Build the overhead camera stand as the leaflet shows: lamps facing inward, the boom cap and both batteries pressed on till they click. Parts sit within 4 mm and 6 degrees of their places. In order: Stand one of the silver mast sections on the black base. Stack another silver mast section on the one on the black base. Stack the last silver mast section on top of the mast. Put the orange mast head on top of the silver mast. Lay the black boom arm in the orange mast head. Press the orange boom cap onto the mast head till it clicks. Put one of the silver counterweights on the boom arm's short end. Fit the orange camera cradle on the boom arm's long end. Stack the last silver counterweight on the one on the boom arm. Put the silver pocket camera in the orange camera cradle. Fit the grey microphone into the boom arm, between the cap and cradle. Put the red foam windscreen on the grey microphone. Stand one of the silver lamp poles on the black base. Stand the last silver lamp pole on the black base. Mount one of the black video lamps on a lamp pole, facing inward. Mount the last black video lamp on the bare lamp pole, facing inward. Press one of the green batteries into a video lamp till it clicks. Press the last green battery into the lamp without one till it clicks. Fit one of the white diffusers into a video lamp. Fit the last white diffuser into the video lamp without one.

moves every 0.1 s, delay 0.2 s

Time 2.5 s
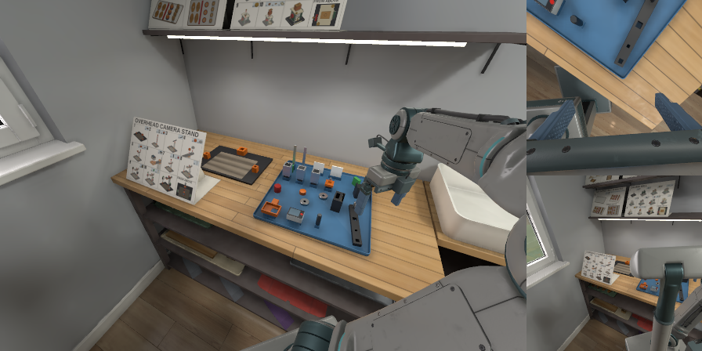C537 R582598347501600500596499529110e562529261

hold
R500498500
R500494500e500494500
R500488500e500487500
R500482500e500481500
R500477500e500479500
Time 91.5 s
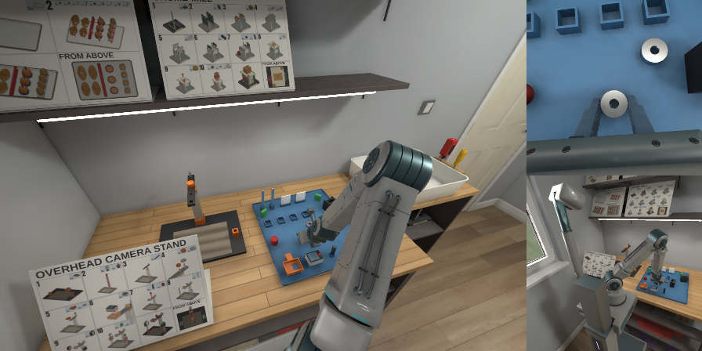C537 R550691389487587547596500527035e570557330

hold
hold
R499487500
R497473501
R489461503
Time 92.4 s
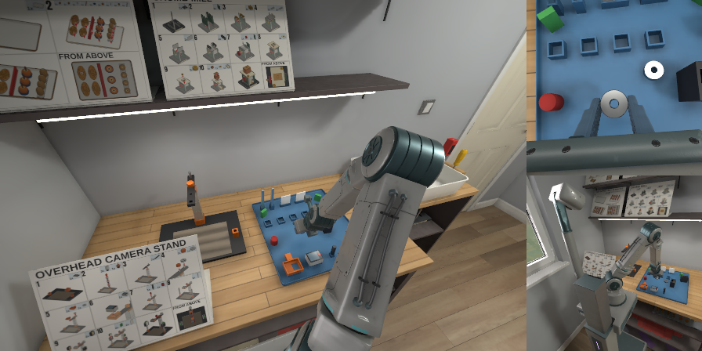C537 R541671392487587547596500527035e558543321

R446474517
R446474517
R446474517
R445474517
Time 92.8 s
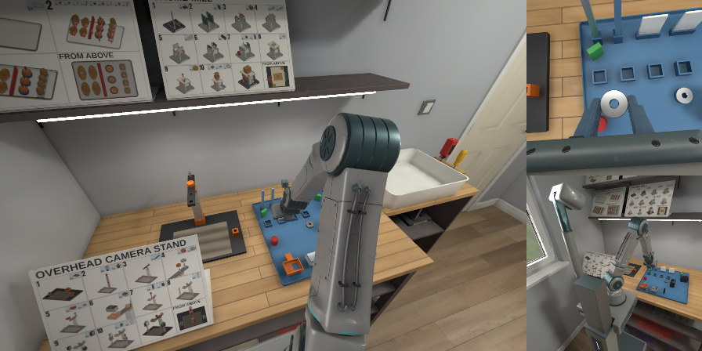C537 R515659400487587547596500528035e537537319

R445474517
R446474517500500501500
R446475517
R446475518
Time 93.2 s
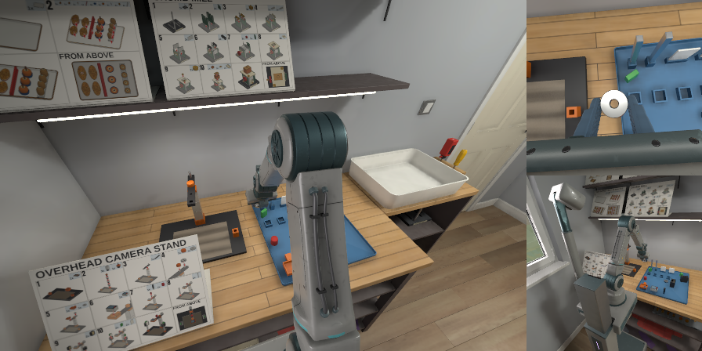C537 R494649407487587547596500527035e518536316

R445475518
R446475517
R446474517
R446474517
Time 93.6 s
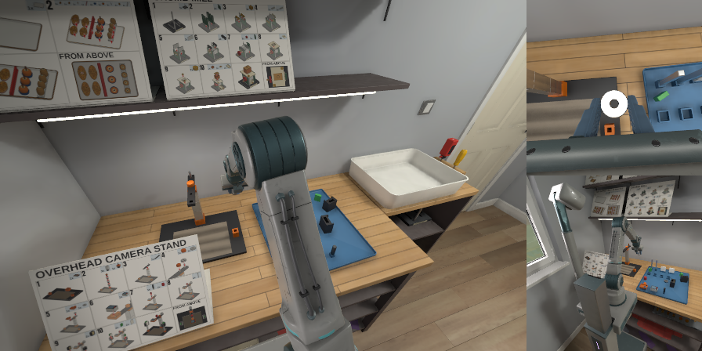C537 R467636415486587547596500528035e504540316

R446475517
R446474518501500500500
R446475518
R448478517
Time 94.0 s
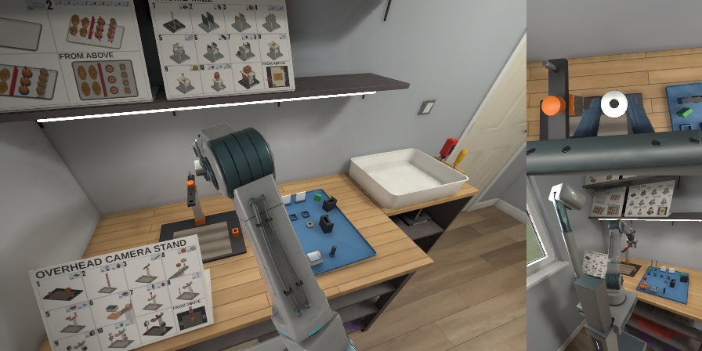C537 R446627422487587547596500528035e492547319

R452484516
R468499511
R484513505
R495511502
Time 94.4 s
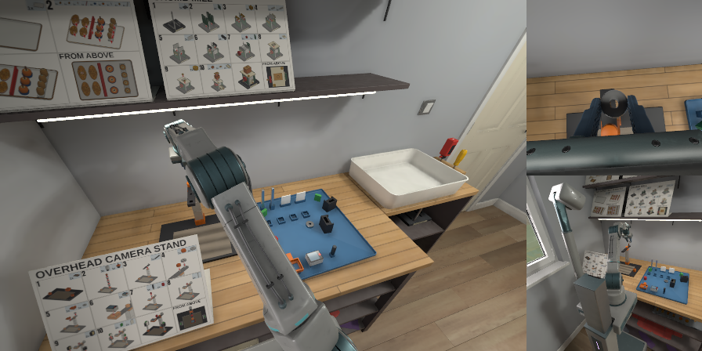C537 R427622428487587547596500528035e482560326

hold
hold
hold
hold
hold
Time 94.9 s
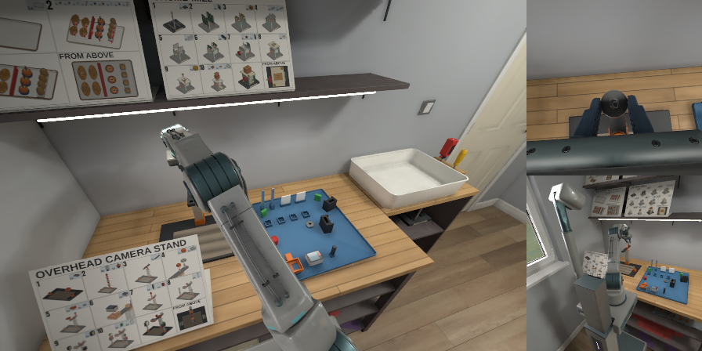C537 R425624429486587547596500528035e481561327

R501501500501500501500
R501502500
R501503500501500500500
R500504500
R500505500
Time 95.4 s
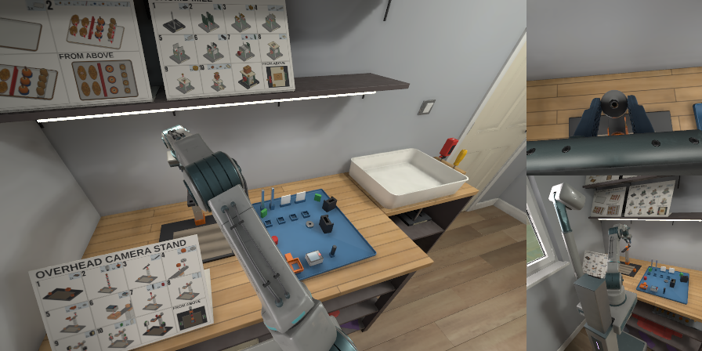C537 R425625429486586548596500528035e481561326

R501505500
R501505500
R500504500
R500504500
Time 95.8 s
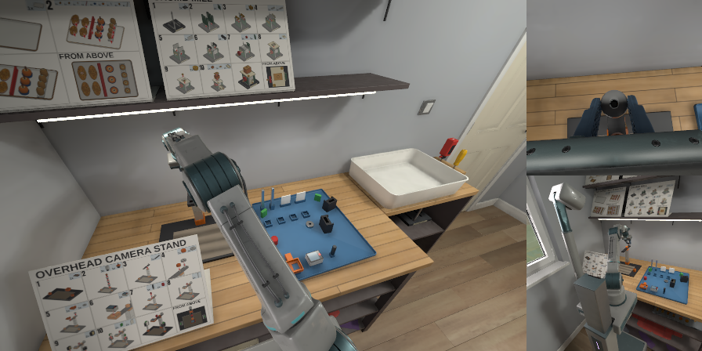C537 R425628429486586548596500528035e480561326

R500505500
R500505500
R500505500
R501505500
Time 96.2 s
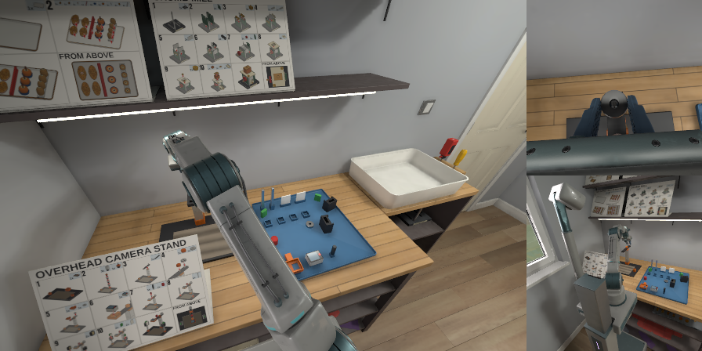C537 R425630429486586548596500528035e480562327

R501504500
R500504500
R500504500
R500505500
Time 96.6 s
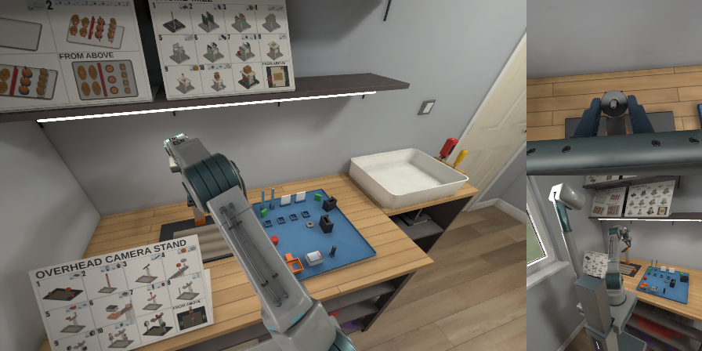C537 R425632429486586548596500528035e480562327

R500504500
R500503500
hold
hold
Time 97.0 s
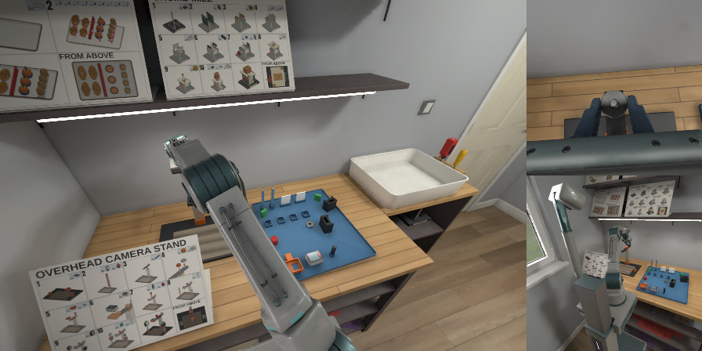C537 R425633429486586549596500528035e479562327

R500500500
hold
hold
hold
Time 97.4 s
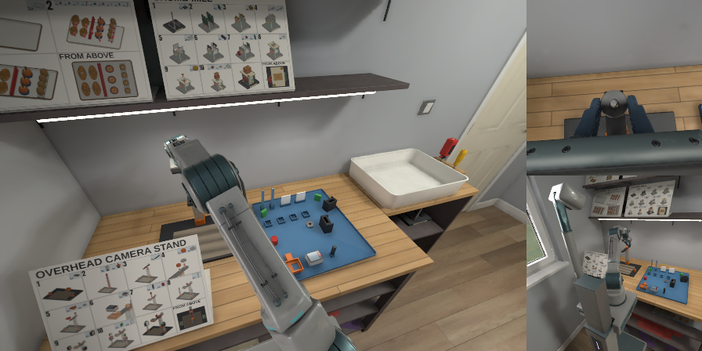C537 R425633429486586548596500528035e480562327

R500500500
hold
hold
hold
R500500500500500500512
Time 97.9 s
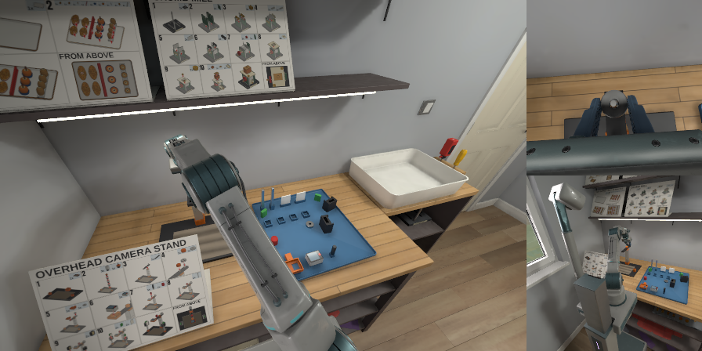C537 R425633429486586548596500528035e480562327

hold
hold
hold
R501489500
R504478498
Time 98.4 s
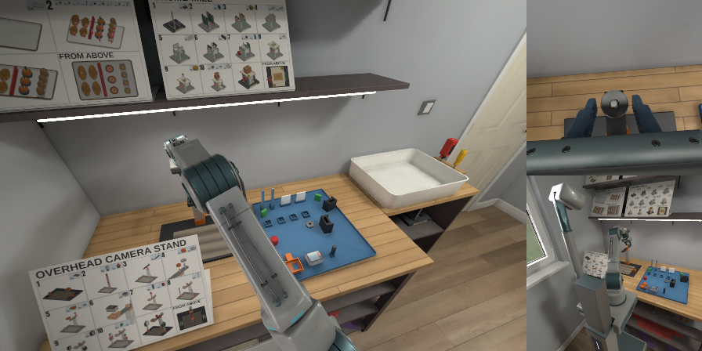C537 R425633429486586548596500528047e480562327

R514470492498500500500
R525472485496500499500
R536488478495500499500
R544508472494500498497
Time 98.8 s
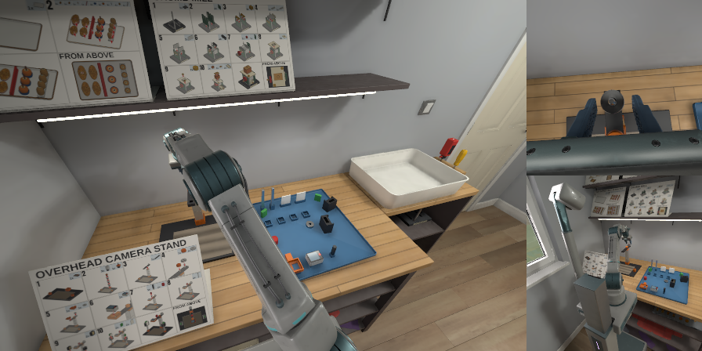C537 R429624427486587547596500528047e485555324

R547520471493500498500
R547525471493500498500
R547526472493500498500
R546526471493500498500
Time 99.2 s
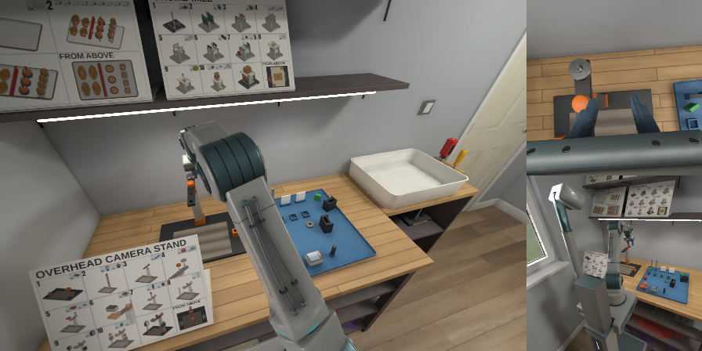C537 R448627415488591539596501528044e495544317

R547525471493499497500
R547525472493499497497
R547525472493500498500
R546526471492500498500
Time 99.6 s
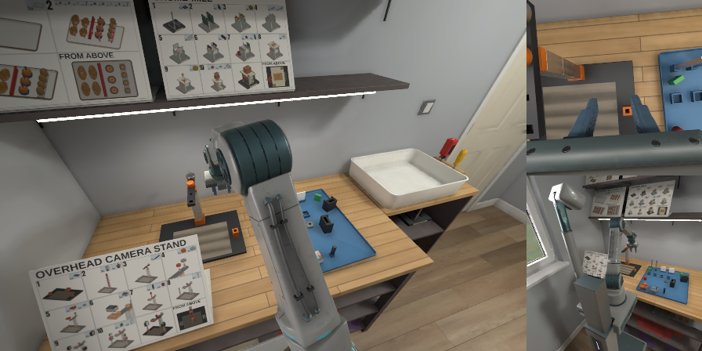C537 R469638402491595530596500529044e505538313

R546525471493500498500
R547525472493500498500
R547525472493500498500
R546525472493500497497
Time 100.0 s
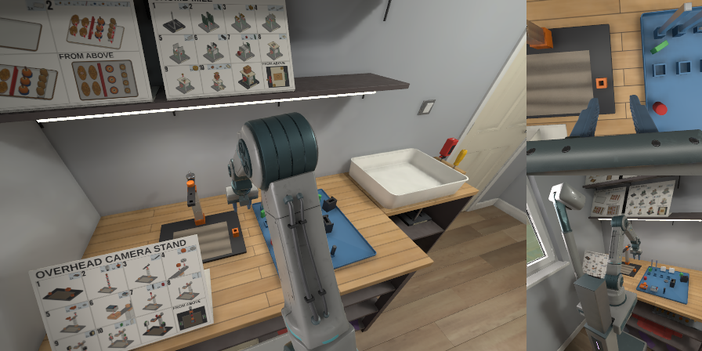C537 R489650390493598520596501529041e513535312

R546525471493500497500
R547524471493500498500
R547524472493500498500
R546525472493499498500
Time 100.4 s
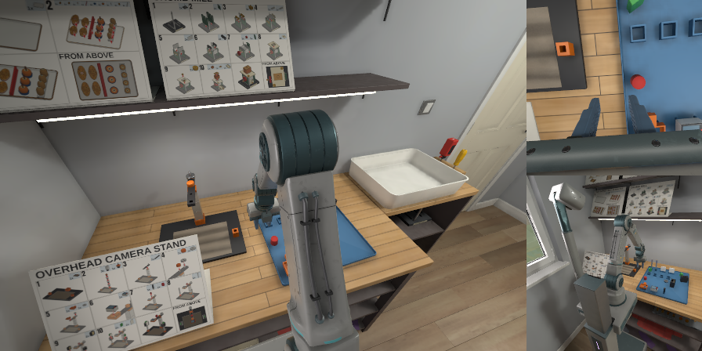C537 R512662375497600509596500529038e520535314

R539529476495499498500
R530532482496500498500
R517530490
R506524497
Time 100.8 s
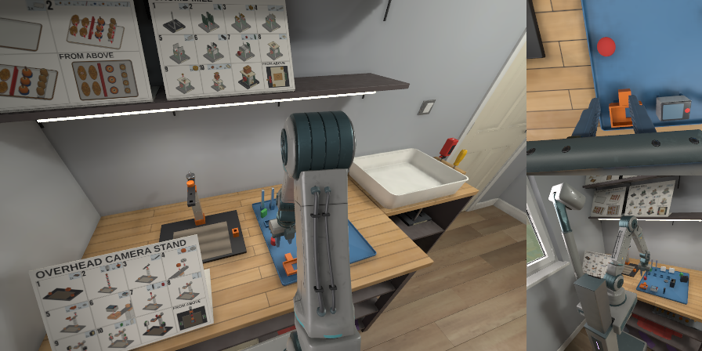C537 R528673366499600501596501529038e527538321

R500514499
hold
hold
R500499500499500500500
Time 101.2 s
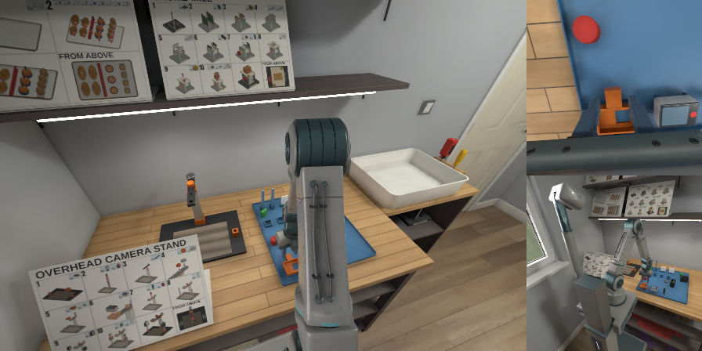C537 R531681364500600500596500529038e528542326

hold
hold
R500507500
R500514500
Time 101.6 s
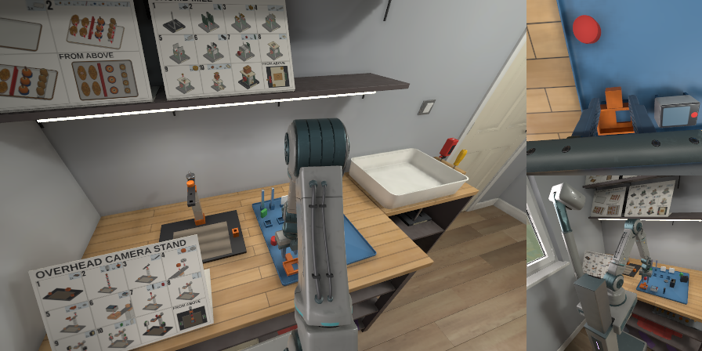C537 R531681364500600499596500529038e527542326

R500516500501500500500
R500513500
R500507500
hold
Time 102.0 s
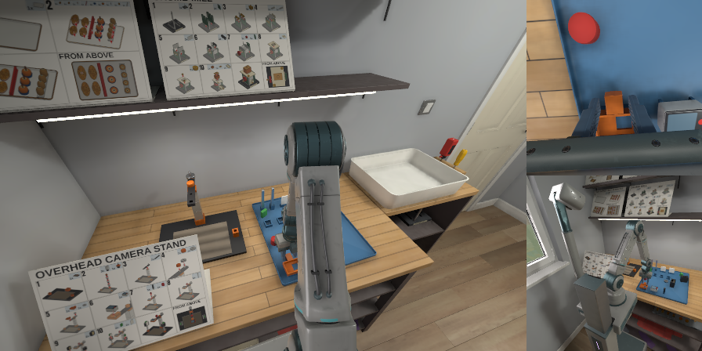C537 R530687364500600500596500529038e528546331

hold
R500499500500500500462
hold
R500500500
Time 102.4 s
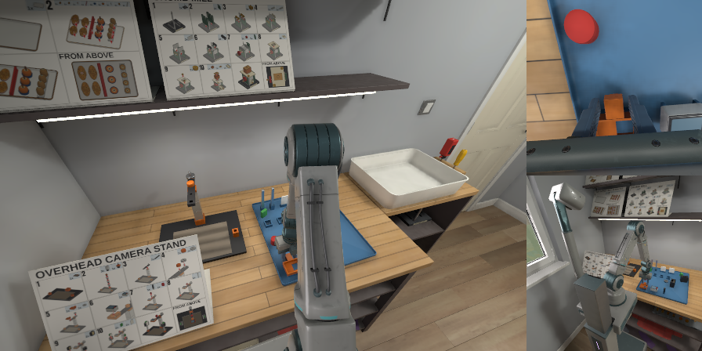C537 R530688364500600500596500529038e528546331

hold
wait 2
R500488500
R499475500
R494463500
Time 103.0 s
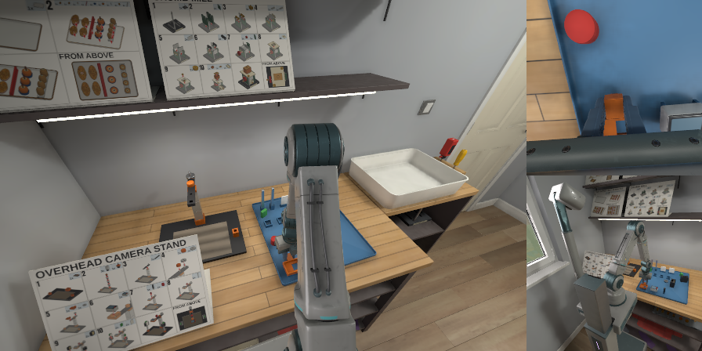C537 R530686364500600500596500529023e528545329

R486457503
R471460508
R459467511
R452472514499501500500
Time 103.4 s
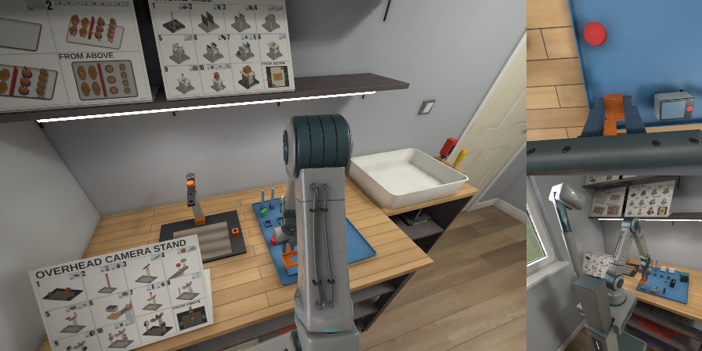C537 R526671365500600500596500529023e523536317

R449474515
R449474514
R449474514
R448474514
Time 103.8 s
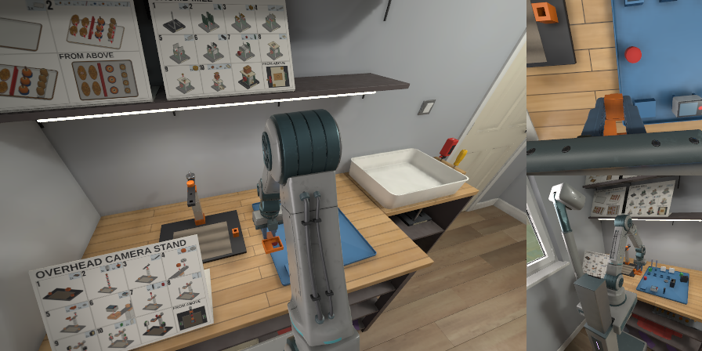C537 R505658371500600499596500528023e515534312

R448475514500501500500
R449475514
R449474514
R449474515
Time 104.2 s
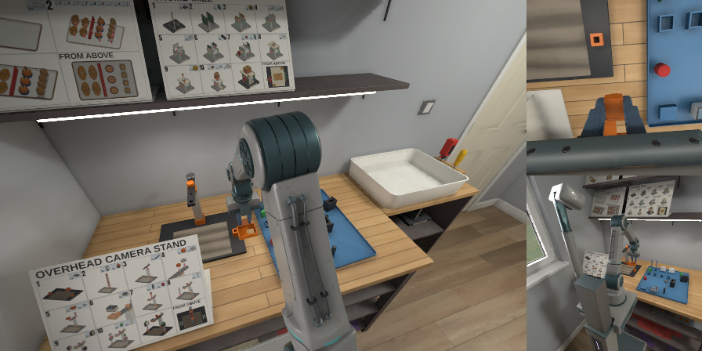C537 R479645378500600499596500528023e508536311

R449474515
R449475514
R449475514501501500500
R452476514
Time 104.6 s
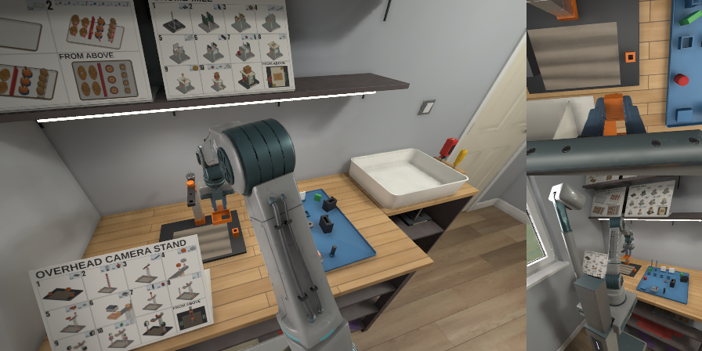C537 R459635384500600499596500528023e499541314

R457480512
R469494509500500501500
R482507505
R493508502
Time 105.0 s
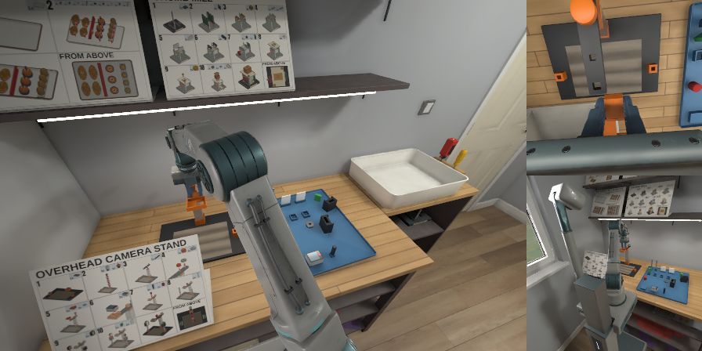C537 R438627389500600500596500527023e489549320

hold
hold
hold
hold
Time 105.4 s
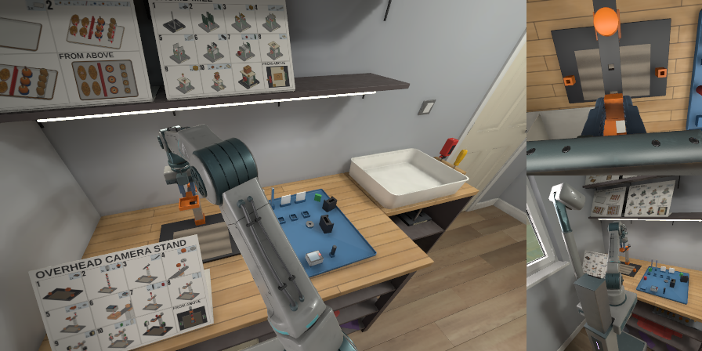C537 R436629390500600500596500527023e488550321

R500501500
R500503500
R500505500
R500505500
R500505500
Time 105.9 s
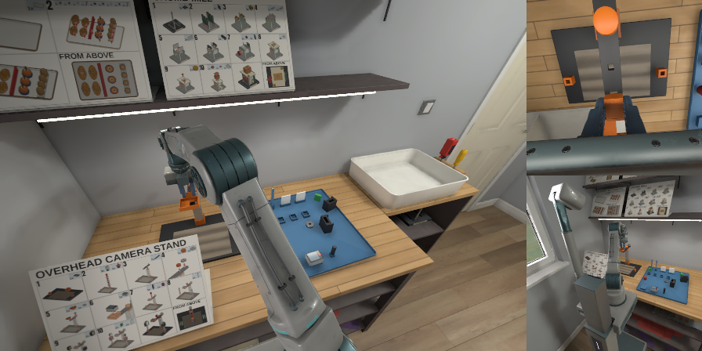C537 R436630390500600500596500527023e488551321

R500505500
R500504500
R500504500
R501504500
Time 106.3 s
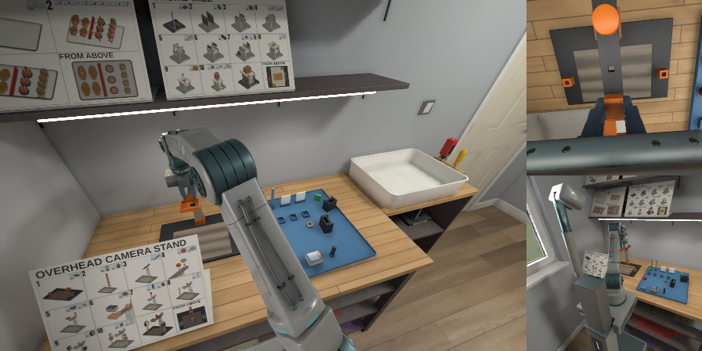C537 R436632390500600500596500527023e488551321

R501505500
R500504500
R500504500
R500503500
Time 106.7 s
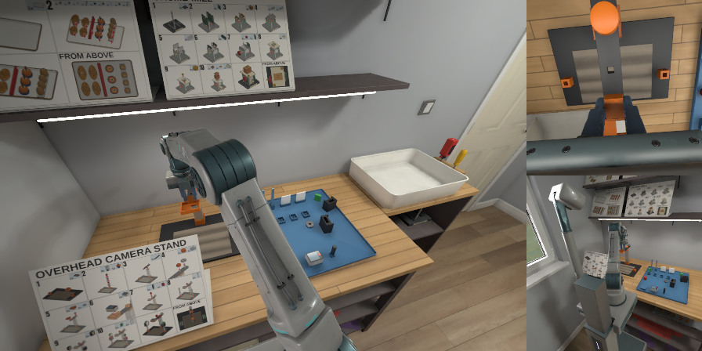C537 R436634390500600500596500527023e487551321

hold
hold
R500501500500500500512
hold
hold
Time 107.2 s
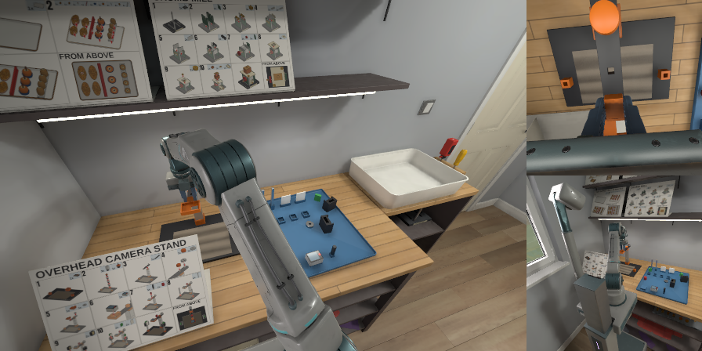C537 R436635390500600500596500527023e487551321

hold
hold
hold
R501487500
R505475501
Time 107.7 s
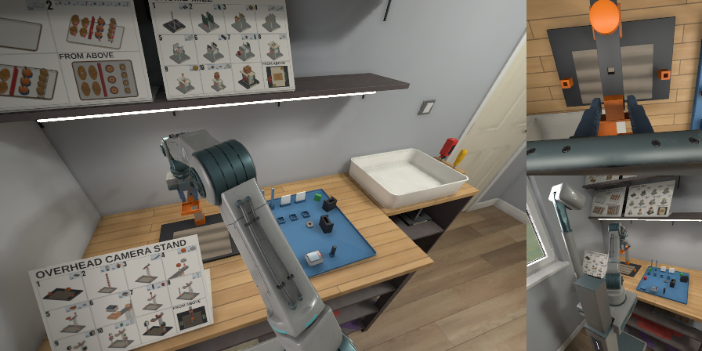C537 R436635390500600500596500527035e487552321

R518470503502501501500
R533476505504502501503
R546493507505503501500
R553512508506503501500
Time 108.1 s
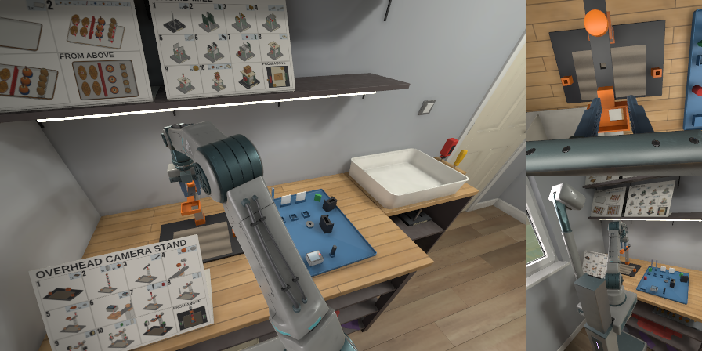C537 R444624391499600503597500526038e493545318

R556523510507503501500
R556524509507504502503
R556524508506504502500
R556524509506503501500
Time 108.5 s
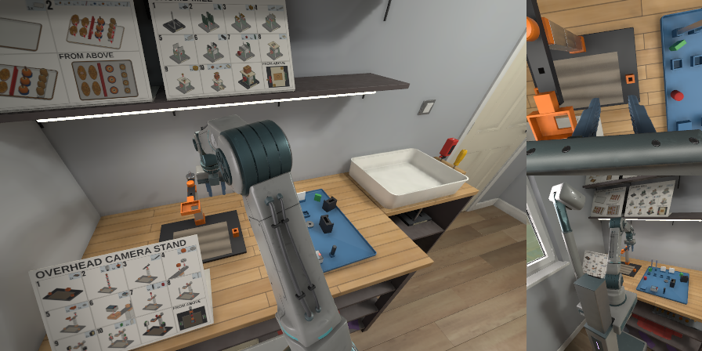C537 R468632395497599513598500520041e504538313

R555524509507503501500
R555524509507503501500
R555523509507503501500
R556523509507504501504
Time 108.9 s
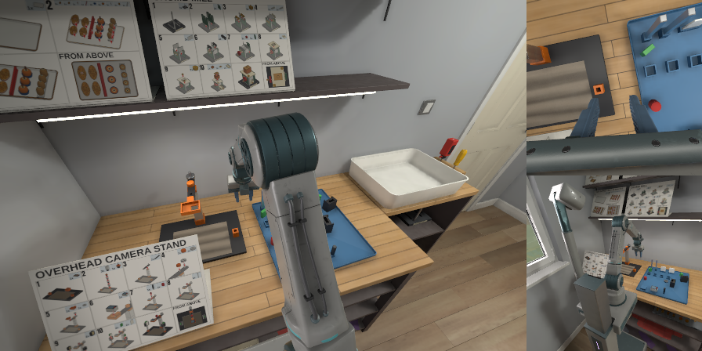C537 R492643399496597523599500516041e513536314

R556524508506504500500
R555524508506503500500
R555523509507503501500
R556523509507503501503
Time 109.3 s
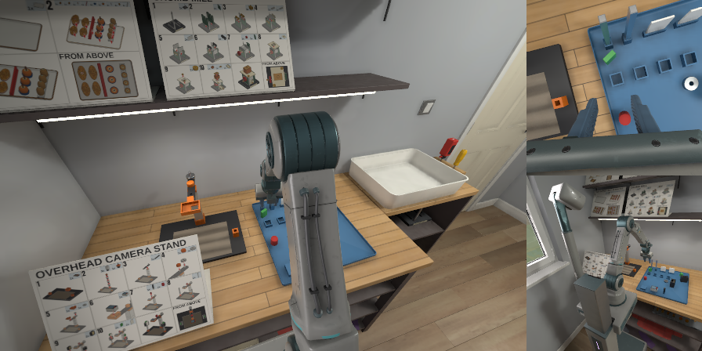C537 R516653403496595532599500511045e522537318

R556523509507503500500
R555524509507504500500
R554524509507504500500
R552526508507503500500
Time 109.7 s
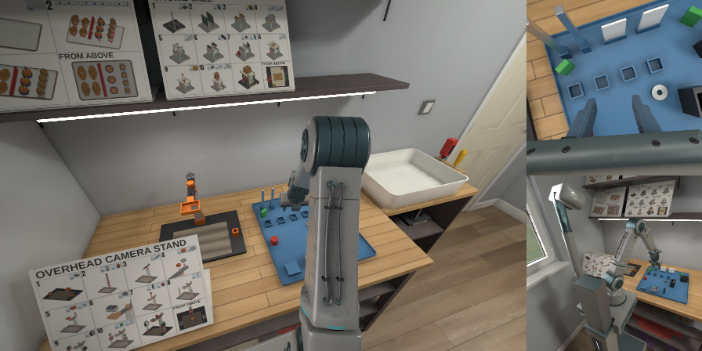C537 R541663407498591542600500505048e539542325

R542532507505502500500
R528537505503501500503
R513534503502501500500
R504526501
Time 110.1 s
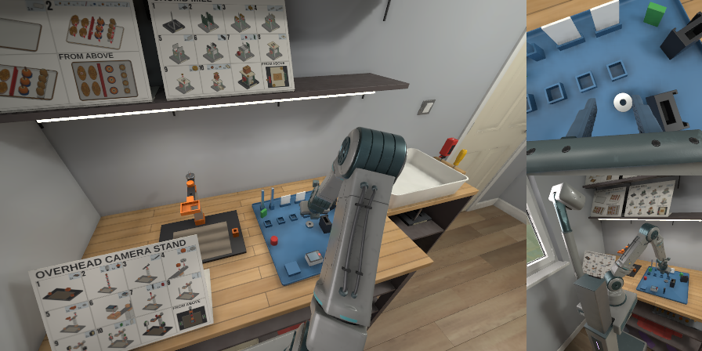C537 R559677410499587549600500502048e558552331

R501514500
hold
hold
hold
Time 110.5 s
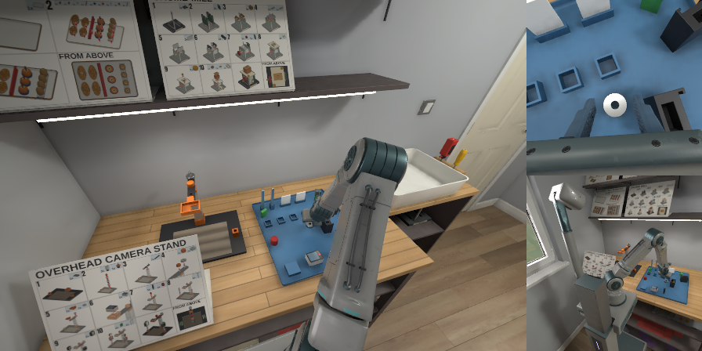C537 R561685410499587550600500501051e562557335

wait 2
R500507499
R500513500
R500514500
R500512500
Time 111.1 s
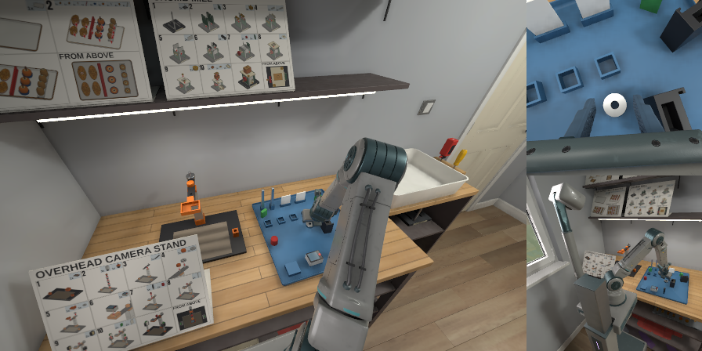C537 R561687410499587550600500501051e562559337

hold
R500502500
hold
R500500500500500500460
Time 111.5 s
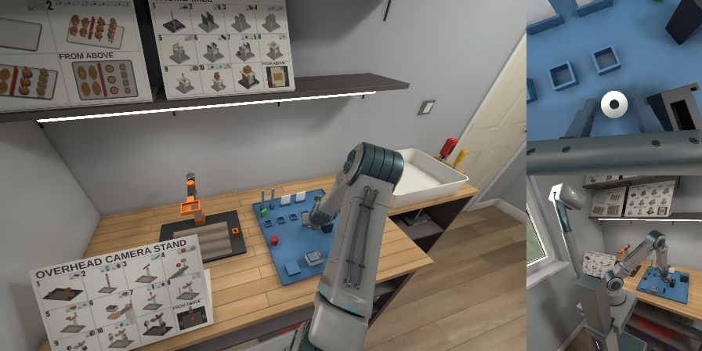C537 R561691410499587550600500501051e563561338

R500500500500500500460
R500500500500500500460
R500500500500500500490
R500500500500500500490
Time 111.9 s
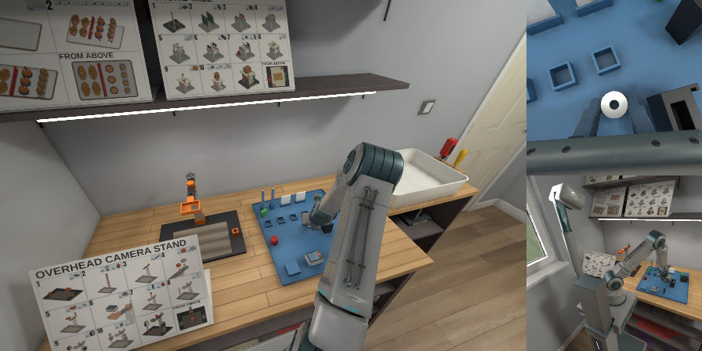C537 R561691410499587550600500501036e563561338

R500500500500500500490
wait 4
R499487500
R497472500
R488460501500499500500
R476456502
R461461505500498500500
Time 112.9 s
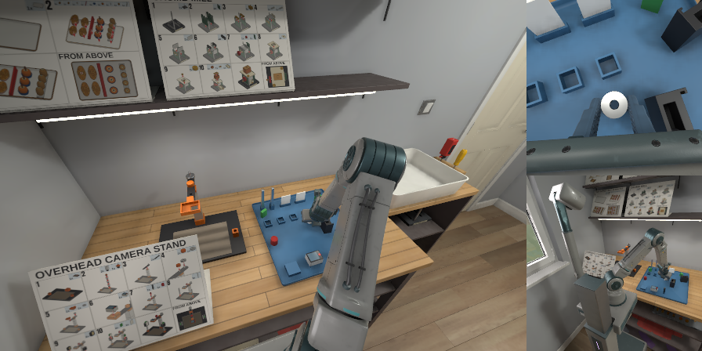C537 R558680410499587550600500502036e559554333

R449469507500497500500
R444474508500497500500
R442475508500497500500
R442475508500497500500
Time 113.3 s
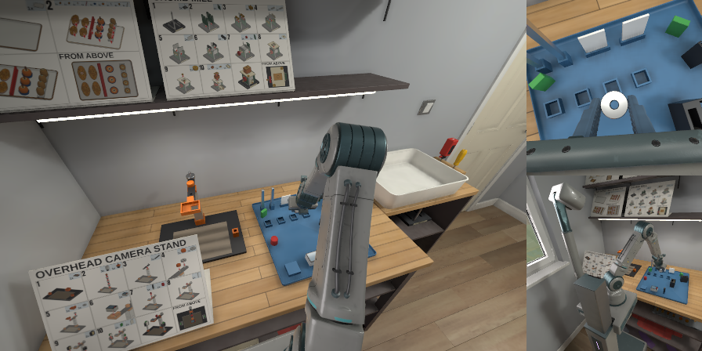C537 R538666413497587550600500506036e540545328

R442475508500497500500
R442475508500497500500
R442476507500497500500
R442475508501497500500
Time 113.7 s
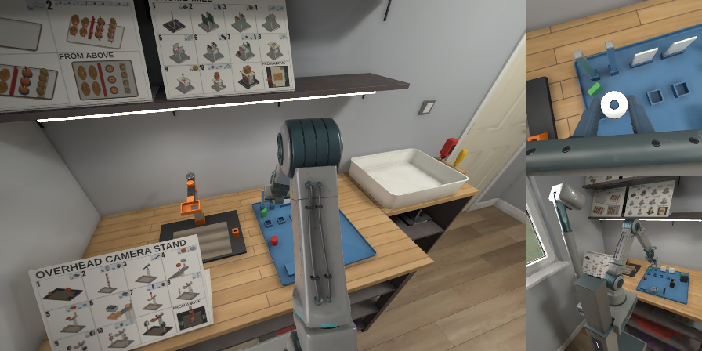C537 R513655416495587549599500510036e519541324

R442475508501497500500
R442476508500496500500
R443476508500496500500e469506492
R443475508500497500500e470508493
